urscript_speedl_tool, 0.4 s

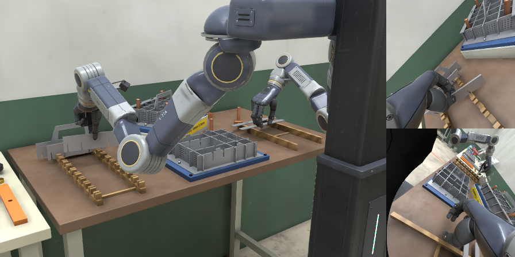R 269 429 1449, 0 100 0, -83 0 -56, 32, tips 15 23 125, 23 70 125, 6 70 125, -10 40 67, -22 39 60. L -310 401 1214, 0 100 1, 36 1 -93, 0, tips 15 -41 123, 23 -53 125, 7 -53 125, -9 -40 61, -18 -34 62. Base. Camera 505, 0 30 95, 100 0 0

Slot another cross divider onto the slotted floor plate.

speedl(in_tool([0.000, 0.000, 0.000, 0.00, 0.00, 0.00]), a=5) # right
rq_move(169) # right
set_thumb([0.000, 0.000, 0.000]) # right
set_index([0.000, 0.000, 0.000]) # right
set_middle([0.000, 0.000, 0.000]) # right
set_ring([0.000, 0.000, 0.000]) # right
set_little([0.000, 0.000, 0.000]) # right
speedl(in_tool([0.126, 0.133, -0.037, 0.00, 0.00, 0.66]), a=5) # left
rq_move(255) # left
set_thumb([0.000, 0.000, 0.000]) # left
set_index([0.000, 0.000, 0.000]) # left
set_middle([0.000, 0.000, 0.000]) # left
set_ring([0.000, 0.000, 0.000]) # left
set_little([0.000, 0.000, 0.000]) # left
set_base([0.000, 0.000, 0.000])
